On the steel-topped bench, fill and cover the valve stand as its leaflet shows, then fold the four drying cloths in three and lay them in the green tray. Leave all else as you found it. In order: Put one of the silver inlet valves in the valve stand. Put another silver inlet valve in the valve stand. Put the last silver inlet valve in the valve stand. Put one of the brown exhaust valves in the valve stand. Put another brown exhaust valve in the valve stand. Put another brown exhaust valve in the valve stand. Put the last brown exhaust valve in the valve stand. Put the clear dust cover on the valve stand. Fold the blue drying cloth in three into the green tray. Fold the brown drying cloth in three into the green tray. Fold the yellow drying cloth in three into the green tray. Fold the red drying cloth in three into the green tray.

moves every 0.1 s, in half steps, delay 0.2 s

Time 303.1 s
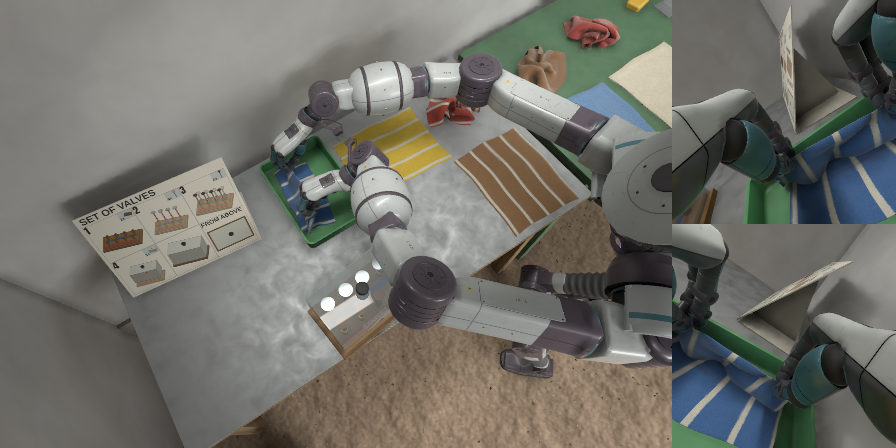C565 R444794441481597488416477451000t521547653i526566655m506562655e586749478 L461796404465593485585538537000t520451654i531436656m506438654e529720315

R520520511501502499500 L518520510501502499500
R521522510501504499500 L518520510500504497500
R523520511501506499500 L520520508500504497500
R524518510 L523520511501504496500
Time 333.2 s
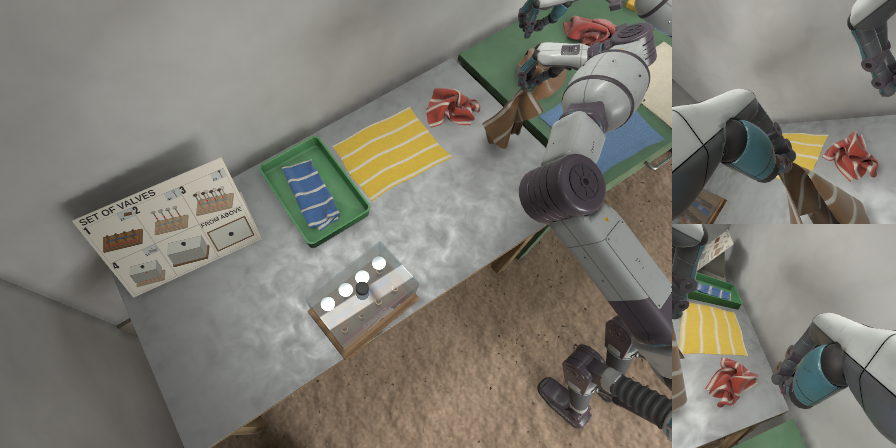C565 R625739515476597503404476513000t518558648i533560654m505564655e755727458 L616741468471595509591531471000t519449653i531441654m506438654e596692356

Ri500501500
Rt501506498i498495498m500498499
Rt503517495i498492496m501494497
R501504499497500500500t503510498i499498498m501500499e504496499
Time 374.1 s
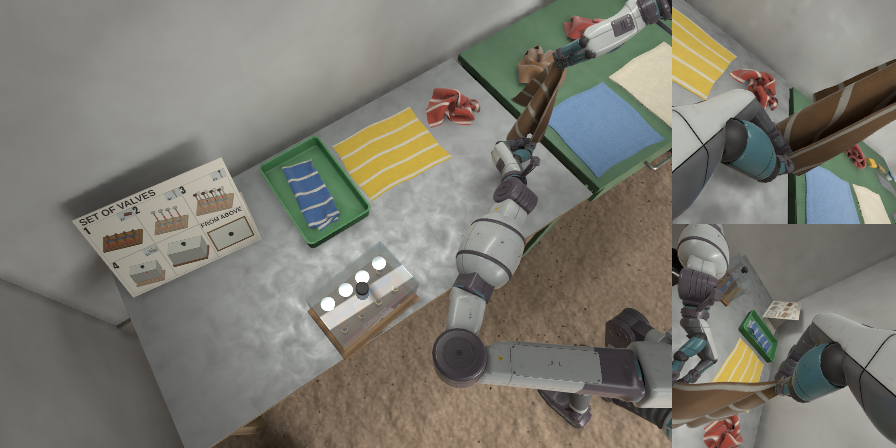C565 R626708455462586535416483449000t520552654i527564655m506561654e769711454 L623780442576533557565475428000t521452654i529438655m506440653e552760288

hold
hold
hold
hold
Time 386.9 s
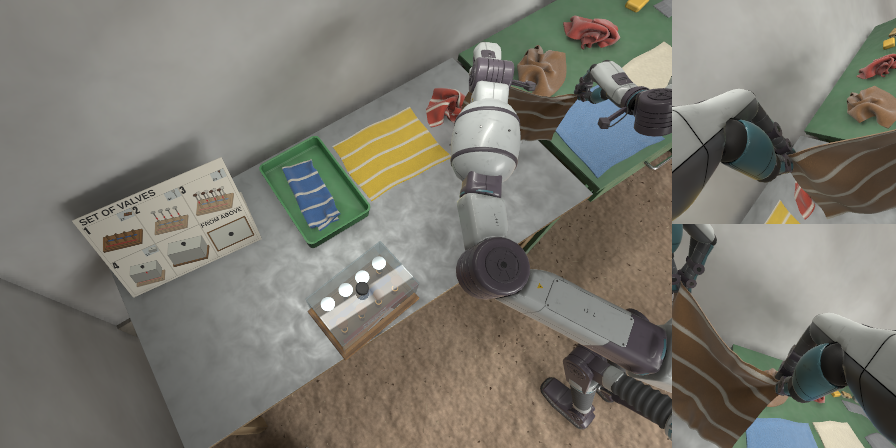C565 R652743459493591542485458589000t520552654i527565655m506561654e767713454 L586745476503597525490526404000t521451654i531438655m506440653e566717326

R480498517 L480500517 B486496500
R479500518 L477500517 B485496500
R477500520e486496500 L476498518 B484496500
R475500520 L473498521 B484496500
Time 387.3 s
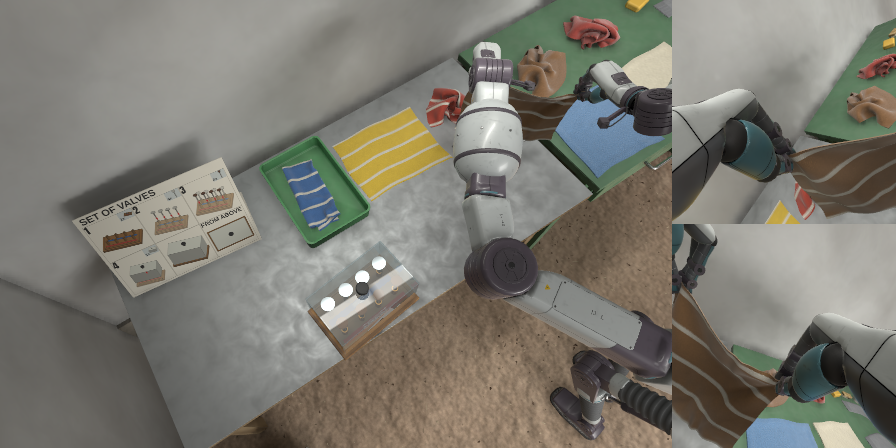C565 R652743460493591542485458589000t520552654i527565655m506561654e768714451 L586746476504597525490526404000t521451654i531438655m506440653e572719326

R472500523 L472502523 B484496500
R472502523 L472502523 B483496500
R473502524 L473502524 B483496500
R475500520 L475498523e513496521 B483496500
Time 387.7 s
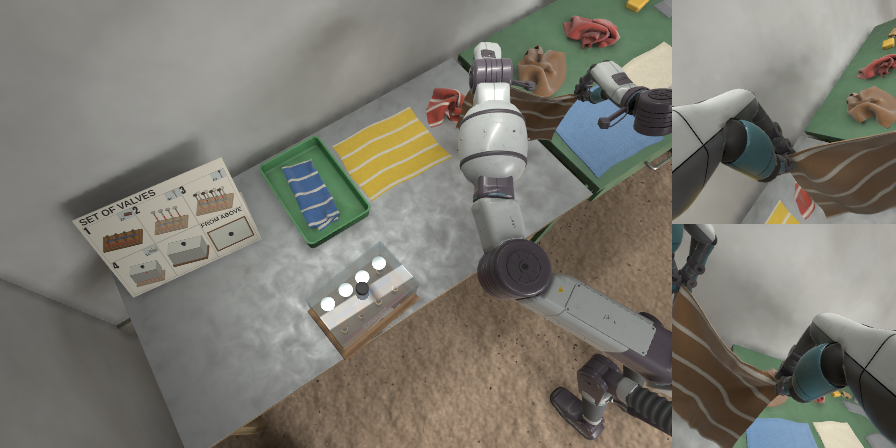C565 R652743460493591542485458589000t520552654i527565655m506561654e769714446 L585746476504597525490526404000t521451654i531438655m506440653e579721326

R476498518 L475498520e514494520 B484496500
R476500518 L476498518e514498523 B485496500
R477500520 L476500518e513506518 B486496500
R477502520e487496499 L479500518e516506521 B487496500
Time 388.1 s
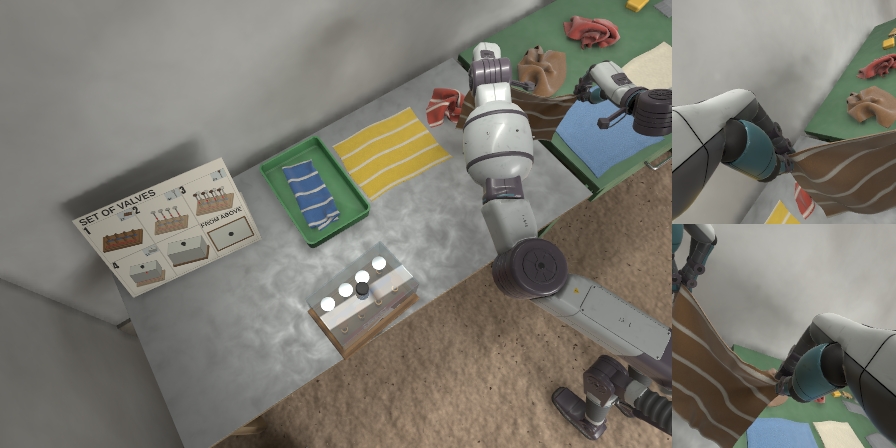C565 R652743459493591542485458589000t520552654i527565655m506561654e771714442 L586745476504597525490526404000t521451654i531438655m506440653e587721327

R482502516 L482504516 B488497500
R484496513 L486496514 B490498500
R489502509 L486502509 B492498500
R489500509 L489502509 B494498500
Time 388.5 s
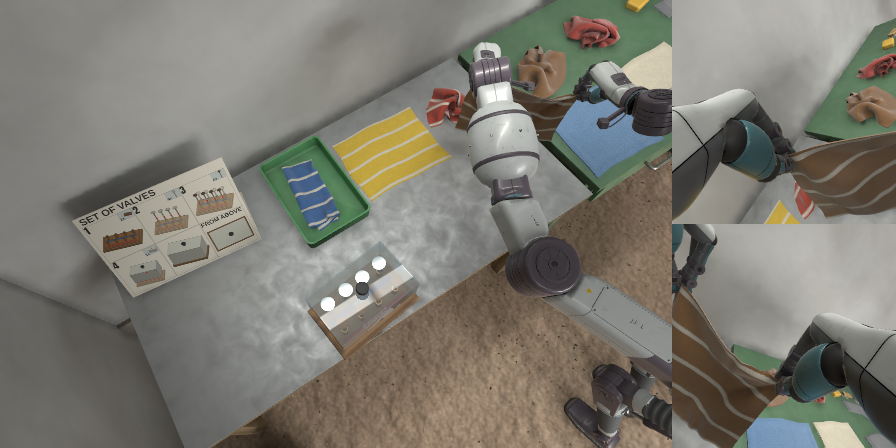C565 R652743460493591542485458589000t520552654i527565655m506561654e772714439 L586745476504597525490526404000t521451654i531438655m506440653e594722327

R492502509 L492504509 B495499500
hold
R497500500
hold
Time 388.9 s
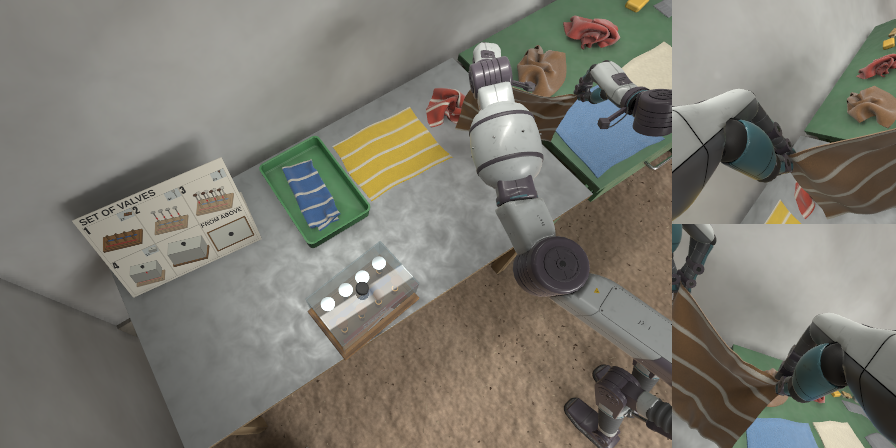C565 R652744460493591542485458589000t520552654i527565655m506561654e772714437 L586746476504597525490526404000t521451654i531438655m506440653e596722328

hold
hold
L500500500
hold
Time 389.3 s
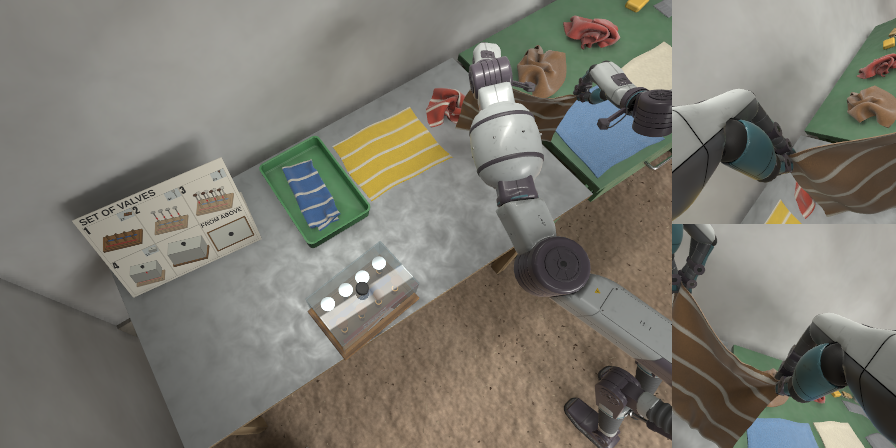C565 R651744459493591542485457589000t520552654i527565655m506561654e772714437 L585746476503597526490526404000t521451654i531438655m506440653e596722328

hold
hold
hold
R501506501 L500506500
R503512500 L499512501
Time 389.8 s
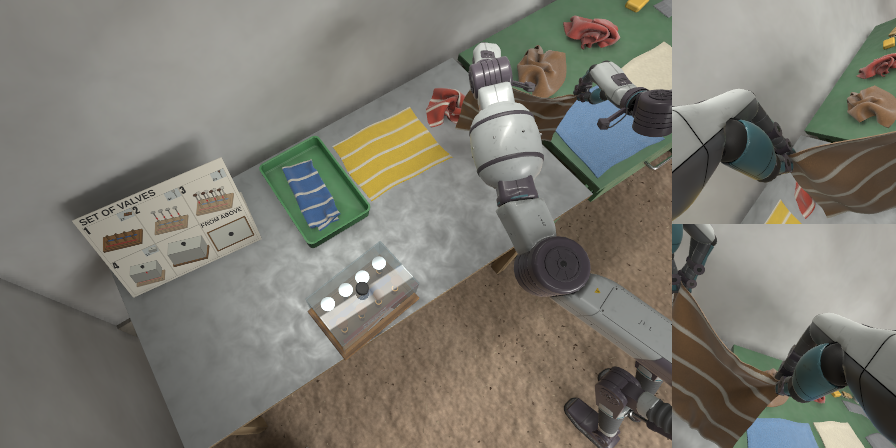C565 R651744459493590542485457589000t520552654i527565655m506561654e772714437 L585746476503597526490526404000t521451654i531438655m506440653e596722328

R504522501 L500522503
R504528501 L499526504
R506536503 L499536504
R507540501e510516504 L496540504
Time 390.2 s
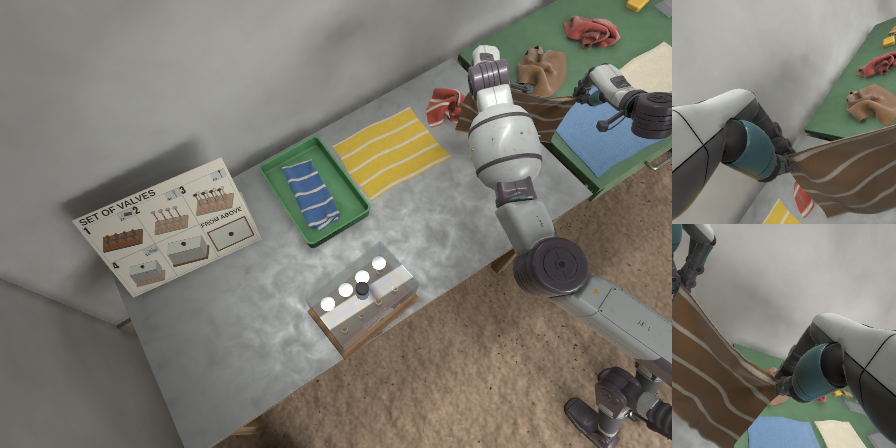C565 R652747459493590542485457589000t520552654i527565655m506561654e773716438 L585749476503597525490526404000t521451654i531438655m506440653e596725328

R506540494e503514503 L496542496
R500536486e497514503 L494536486
R496534473e487510501 L491532475
R493530467e484510501 L491530469
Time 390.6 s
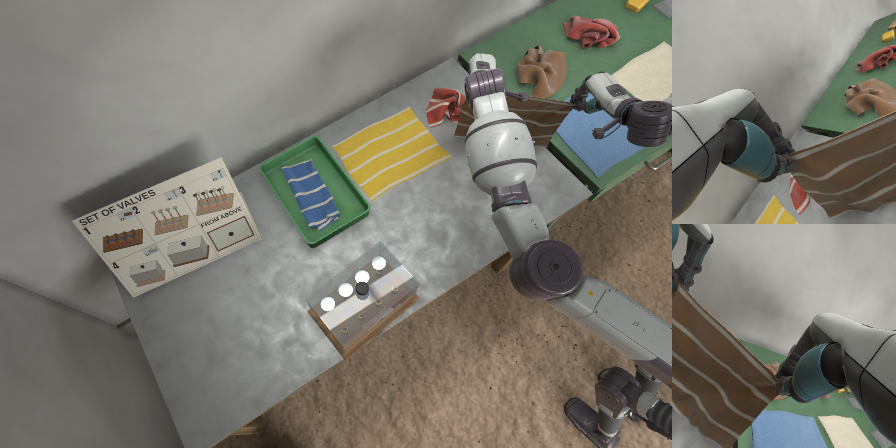C565 R653755459493590542485457589000t520552654i527565655m506561654e773719438 L585757475503597525490526404000t521451654i531438655m506440653e594729326

R490528465 L490526465
R491530463499500499500 L491530466
R490528465 L489528466
R491528466 L490528465
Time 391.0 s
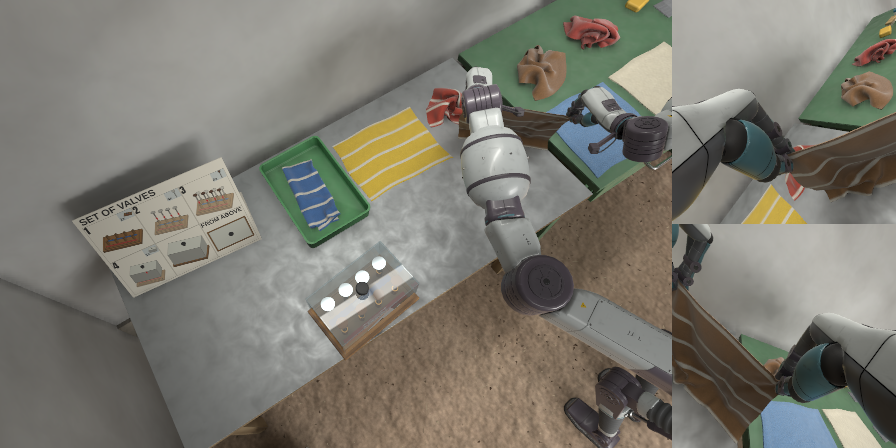C565 R651761452493590542485457589000t520552654i527565655m506561654e770722439 L583763469503597526490526404000t521451654i532438655m506440653e589731319

R491530466500498500500 L490528465
R493528465e483508500 L491530466e480510466
R491530466500496500500e484506499 L493530467e482506465
R491530466499496499500 L491530466
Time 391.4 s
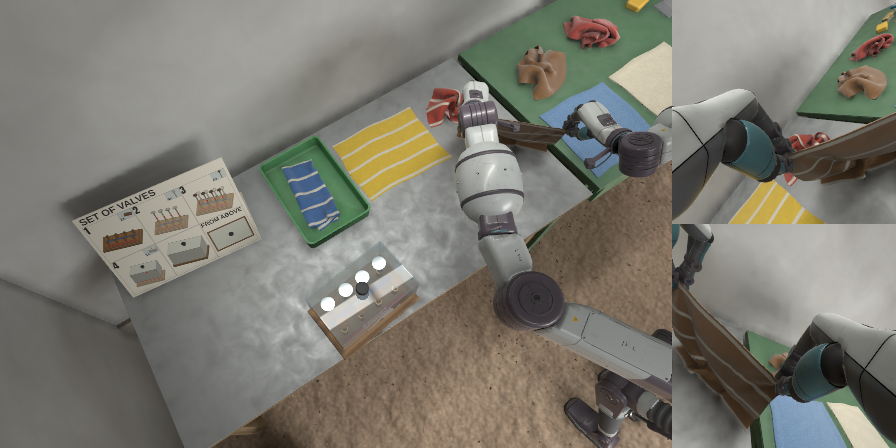C565 R650767445492591542484457589000t520552654i527565655m506561654e766725439 L581769462503597526490526404000t521451654i532438655m506440653e585734311

R493530467499494499500 L490528467500498500500
R493532467 L490532467
R493532467500494500500 L490532467
R491532466500494500500 L491532466
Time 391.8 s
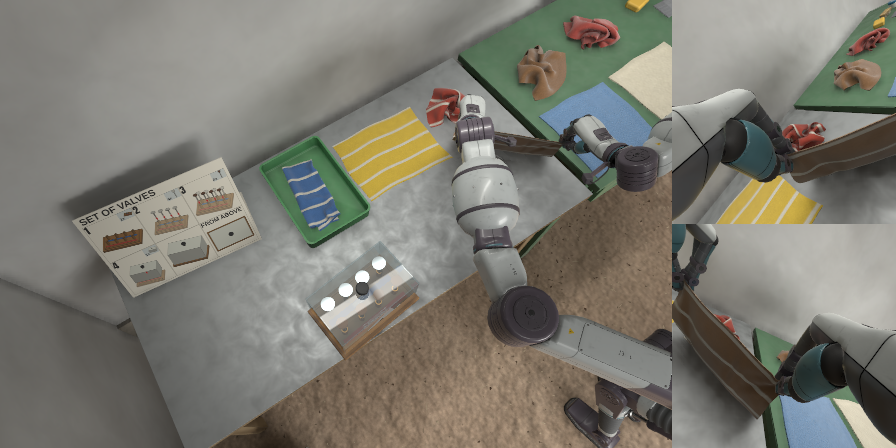C565 R648773438491591541481458589000t520552654i527565655m506561654e763727439 L579775455503597526491526404000t521451654i532438655m506440653e581736304

R493532467500494500500e484510499 L490532467
R493532467500496500500 L491530469500498500500
R493530467500496500500 L490532467
R491532466499494499500 L493532467
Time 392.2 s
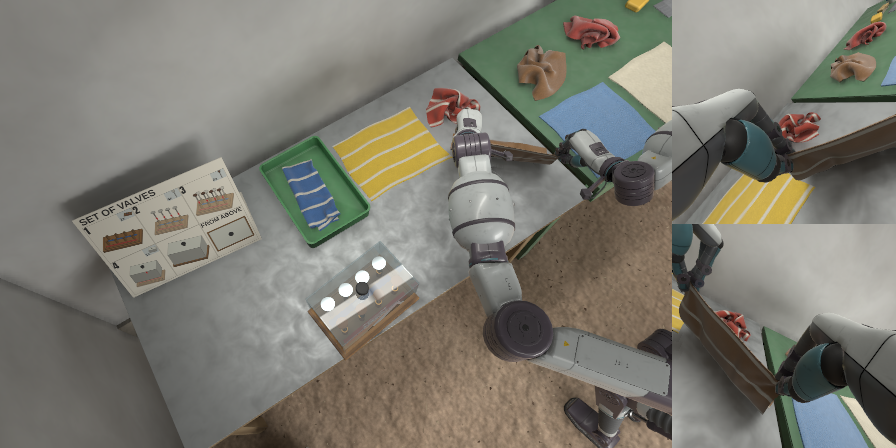C565 R646779432490590541477457588000t520552654i527565655m506561654e759730439 L578781449502597526491526404000t521451654i532438655m506440653e579739297

R491530466500494500500 L491532466
R493530467500494500500 L491530469e491506469
R493530467499494501500 L490530467499498499500
R493530467497494500500e483510497 L491528469
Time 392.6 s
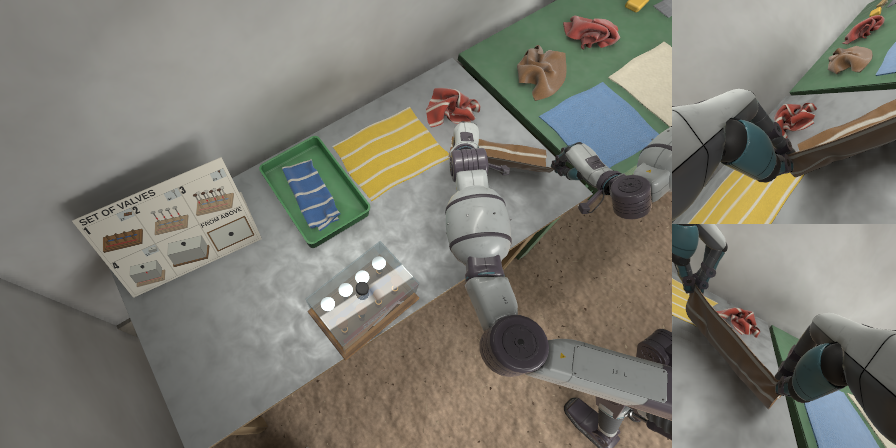C565 R645786425488591541474457587000t520552654i527565655m506561654e756734438 L576788442502597526492526404000t521451654i532438655m506440653e577742290

R493532467499492499500 L491532466500498500500
R493532467499492499500 L490532467500496500500
R493530467497492500500 L490532467
R493530467496492499500 L491530469
